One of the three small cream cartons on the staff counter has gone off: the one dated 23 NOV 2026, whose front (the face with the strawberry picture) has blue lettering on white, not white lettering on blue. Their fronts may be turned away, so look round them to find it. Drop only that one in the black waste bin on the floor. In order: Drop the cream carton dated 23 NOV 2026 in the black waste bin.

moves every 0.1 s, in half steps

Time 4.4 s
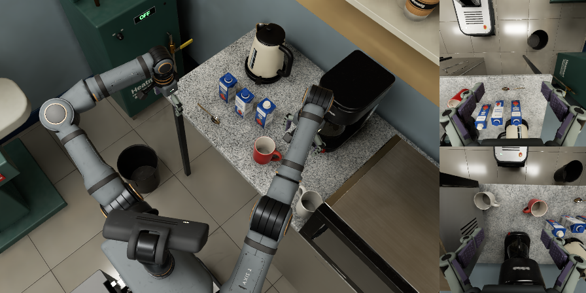C563 R569762385500600500434500575106e537729313 L462778430500600500434500575106e394728384

R498500493 L498498496500500500467
L509508504505502494500
Re500504500 L526522515509506484500
L548538529518508473500
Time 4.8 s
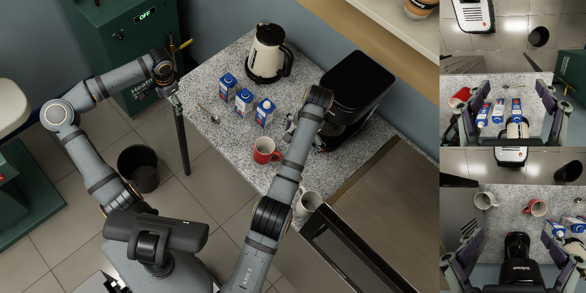C563 R569762385500600500434500575106e537730314 L464780431504600502435501576082e394730385

L564548541524512465500
L581554549529512459500e501648536
L601554552532512454500e510642530
L618552550535510451500e519636525
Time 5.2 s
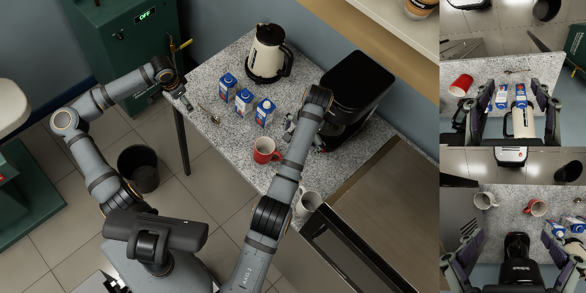C563 R568762385500600500434500575106e537730314 L476788439525596515440503580073e393749390

Re498498499 L633546546537508448500e537656521
L643540541540504447500e556678515
Re497496498 L648534540541498446500
L648532537543494447500
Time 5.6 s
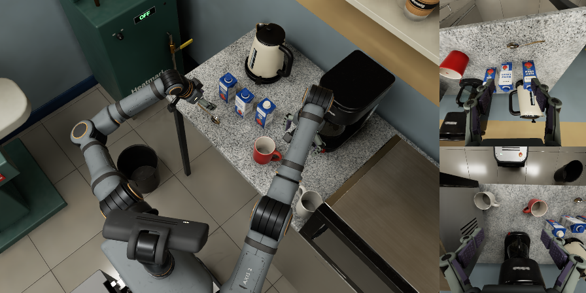C563 R569762385500600500434500575106e538730314 L497795446549582531443503582073e400773392

L639528533541488453500
L622526525536484459500
L596520515530482467500
L572518507524484475500
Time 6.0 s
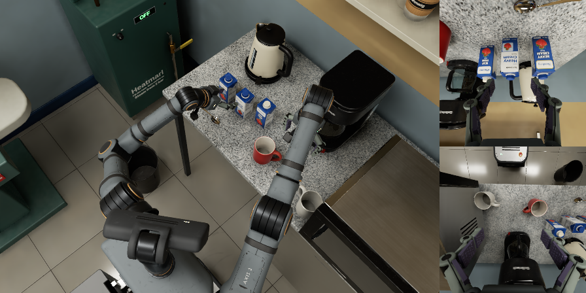C563 R569762385500600500434500575106e537730314 L515800451561563548437501578073e415798388

L544512501
hold
L507500498505496496500
hold
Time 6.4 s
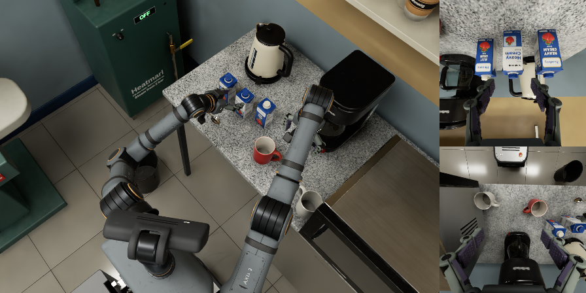C563 R569762385500600500434500575106e537730314 L519801451562558553434500575073e421805384

hold
hold
L512516507
Re498496496 L525536519
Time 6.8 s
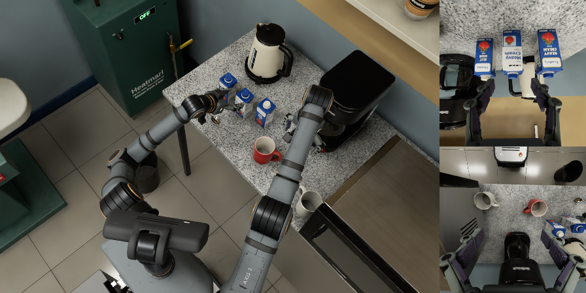C563 R568762385500600500434500575106e537730314 L520802452562557554434500575073e422806384

L539558532
L547574538
R499500492 L548578539
L545574534
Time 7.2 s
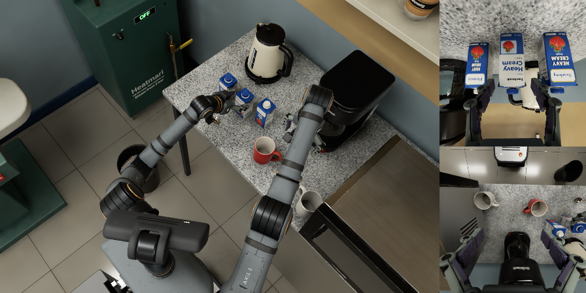C563 R569762385500600500434500575106e537730314 L526813458562557554434500575073e432812380

L537562528
L527548521
L517530511
hold
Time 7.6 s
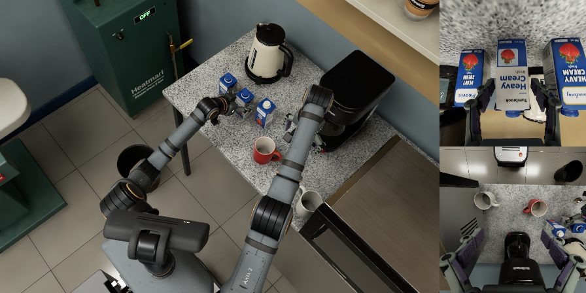C563 R569762385500600500434500575106e537730314 L531821461562557554434500575073e439814378

hold
L500500497500500500460
L500498497500500500460
L500498497500500500460
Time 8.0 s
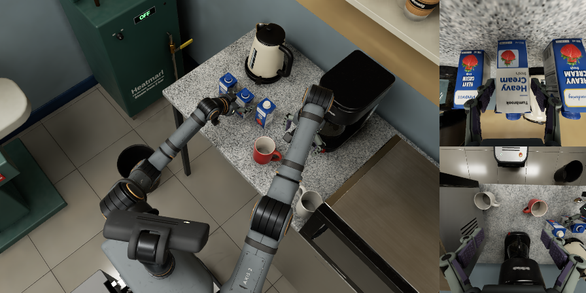C563 R569762385500600500434500575106e537730314 L531821462562557554434500575070e440814377

hold
L500496497500500500460
L500496497500500500460
L500494497500500500490
L500484497500500500490
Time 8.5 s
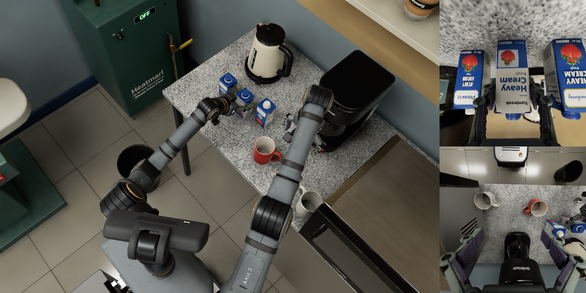C563 R569762385500600500434500575106e537730314 L531821462562557554434500575055e440814377

L500472497500500500490
L498450496502498501500
L496432492503496500500
L489412484503490500500
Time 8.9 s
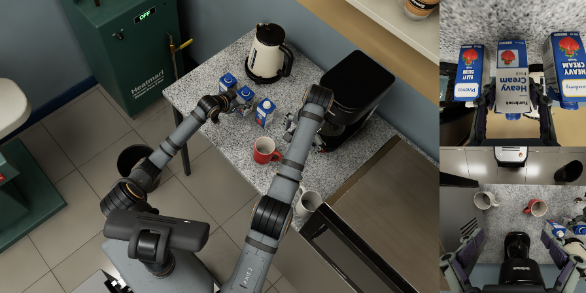C563 R569762385500600500434500575106e537730314 L531816462561558554434500575055e441813379

L485400476501484498500
L480402467500480500500
L476416462500480500500
L480442467
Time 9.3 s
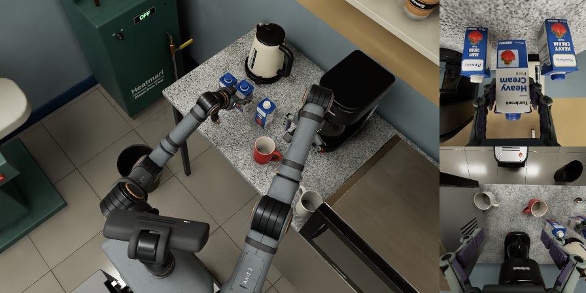C563 R569762385500600500434500575106e537730314 L528803458556558559427500569055e442812380

hold
L493484490
L496492495500498500500
hold
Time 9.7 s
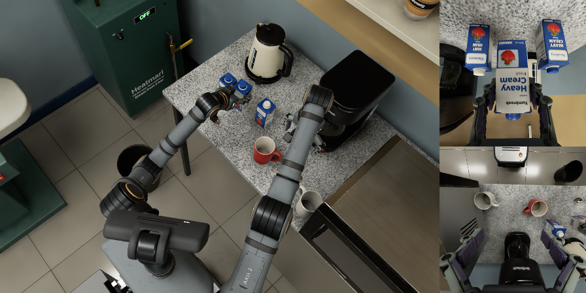C563 R569762385500600500434500575106e537730314 L527799456554558561425500566055e442812380

hold
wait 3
L499494494
hold
L500492493
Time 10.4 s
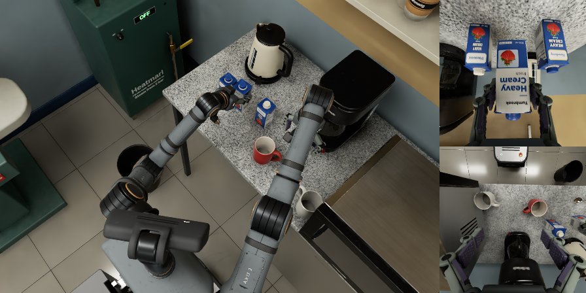C563 R569762385500600500434500575106e537730314 L527799456554558561425500566055e442812380

hold
L499494494
hold
hold
R504494498507496500500e507512500 L483482479501492498500
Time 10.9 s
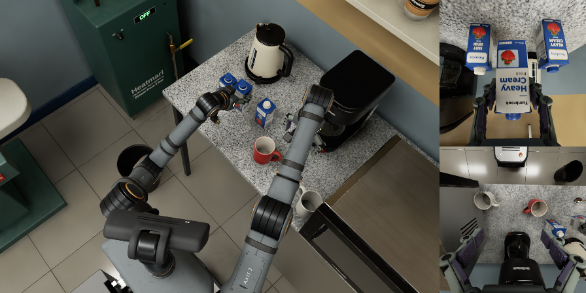C563 R569762385500600500434500575106e537730314 L527798455554558561425500566055e442812380

R511486506513492500500e516526499 L466466459501484498500
R522480511521486499500e523536503 L440454430501472498500
R526474515527484498500 L419452408500462500500
R532472517533480500500 L400468397500454500500
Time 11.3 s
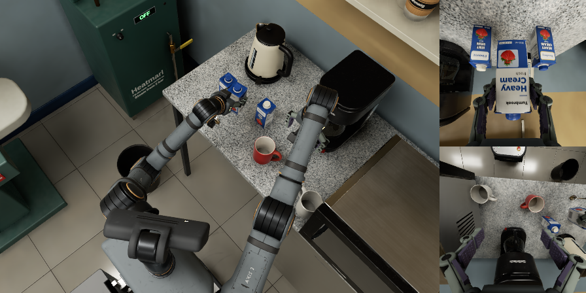C563 R571760388500600508430494571106e540734314 L520794448547557567418500557055e439814378

R537468518537478498500 L387488394500450500500
R538466519540476497500 L378514402500448500500
R538466516541474496500 L373536413500446500500
R534468511542474497500 L369558431500444500500
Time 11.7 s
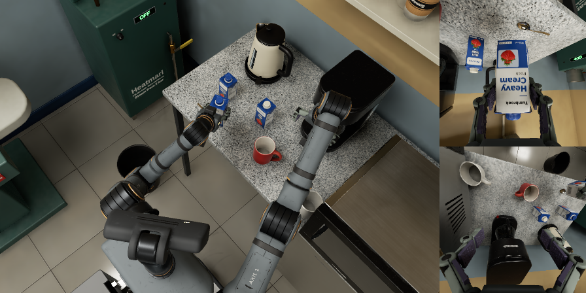C563 R577755391499596527422482559106e545741314 L503794433529557577406500535055e433820370

R532470504542474497500 L367574444500444500500
R530470497544474495500 L368586462499444502500
R526472492544474495500 L370594476499446502500
R522472484542476494500 L372600490499448502500
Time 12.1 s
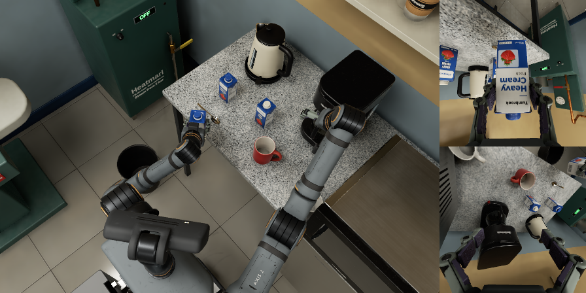C563 R582750392495588547414472543106e550751312 L484806426506557582400501507055e417822361

R517474478541476496500 L376604501500450500500
R513476467540476497500 L378606512500452500500
R507476458541476499500 L383606522499456502500
R503476447540478497500 L387606530499462502500
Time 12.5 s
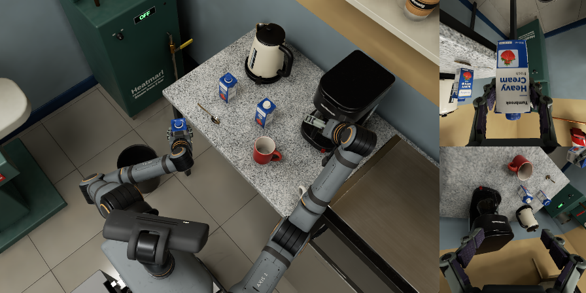C563 R584747390491578562409468527106e555762309 L468821427488557581401501484055e397810363

R496476439540478497500 L389606536499468502500
R486476429536478495500 L390604542500476500500
R479476421535478494500 L392602546
R472476411532478494500 L394600550
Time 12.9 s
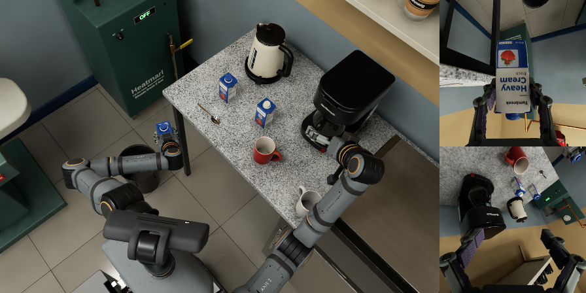C563 R583743380484562577406466508106e559774303 L449840434474557578405501468055e386793370

R466478406529478492500 L396600554
R458482400524478491500 L398598558
R451488400521478489500 L398596561
R442494398518478486500 L399594564
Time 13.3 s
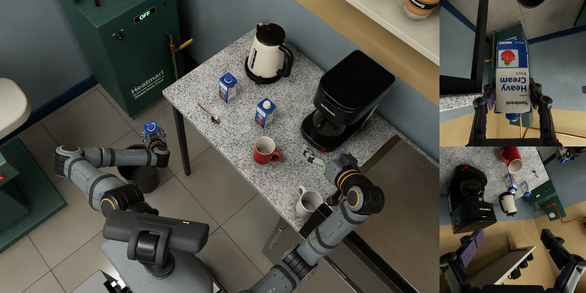C563 R577740366479551583404471493106e563784294 L434856444473557578406501467055e383782375

R433498399514478485500 L396594564
R426504399511478483500 L396592567
R421512399506476482500 L395590569
R417520401503476480500 L397588570
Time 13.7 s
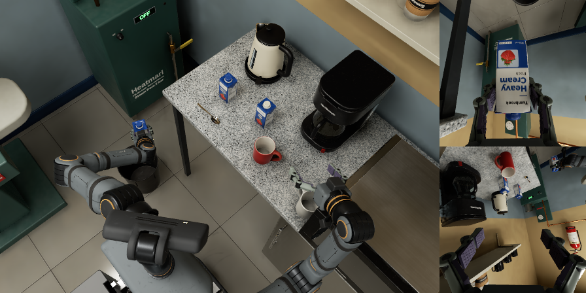C563 R567740351475547584404481481106e567791284 L418871455473557577406501467055e383790369

R413528403500476480500 L396586571
R410534407497476480500 L396584571
R411540409493478480500 L394580570
R419542418492480481500 L402572563
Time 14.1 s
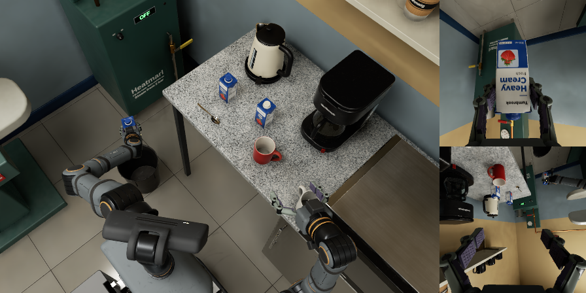C563 R553745337471550581405492471106e569795272 L401884467473557578406501467055e389801365

R429540428491482483500 L413562555
R442536441491484486500 L433548542
R455528453493488490500 L451536528
R473518469495492494500 L473522515
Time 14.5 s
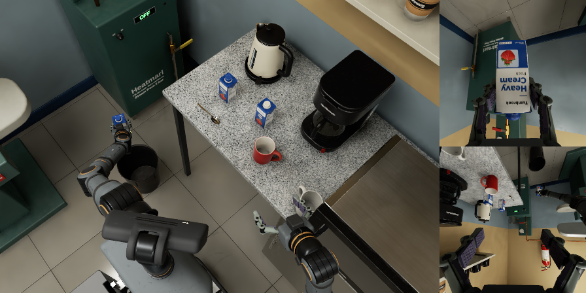C563 R544751329469556577407499464106e571797264 L389892475473557578406501467055e399808368

hold
R496502489 L500502500
hold
hold
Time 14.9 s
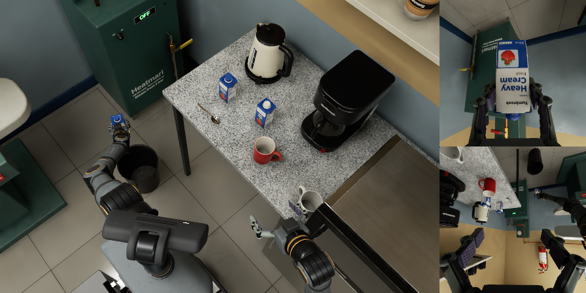C563 R541752326469558575408500461106e571797263 L387895476473557577406501467055e402809370

hold
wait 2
R500498493
R502496491 L501496498
hold
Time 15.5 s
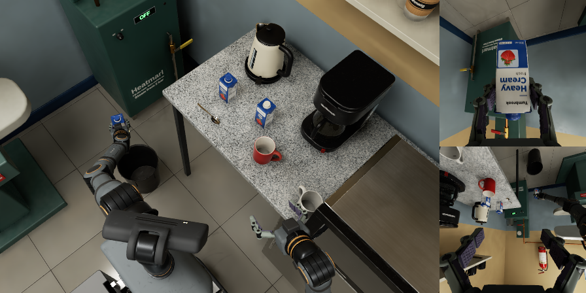C563 R542752326468558575408500461106e572797262 L387895477473557577406501467055e403809370

L501494498
R500498493
hold
hold
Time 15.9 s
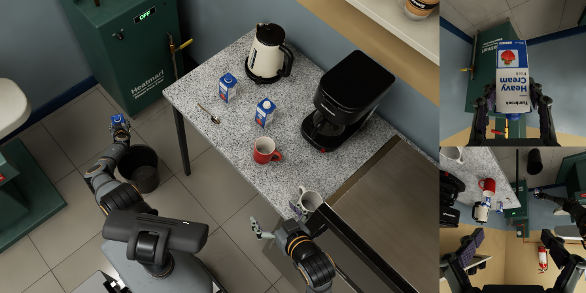C563 R542752326468558575408500461106e572796261 L387895477473557577406501467055e403809370

hold
hold
R501504496 L500500497
R501510496e497514508 L500506497e503512500
R501520496e497522508 L501516496e502522501
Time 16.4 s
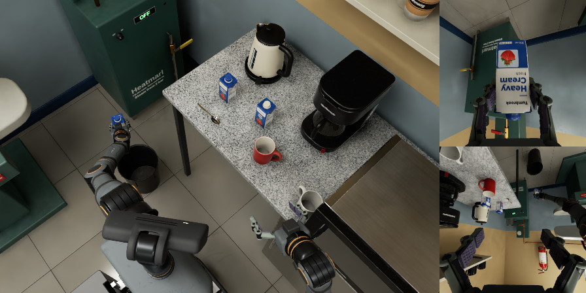C563 R542753326468558575408500461106e572797261 L387895477473557577406501467055e403810370

R499530494e498532509 L502526497e498532499
R499538494e500540507 L501534498e500540500
R499546494e499550504 L500544497e500550500
R501554496e499558502 L500552497e504556501
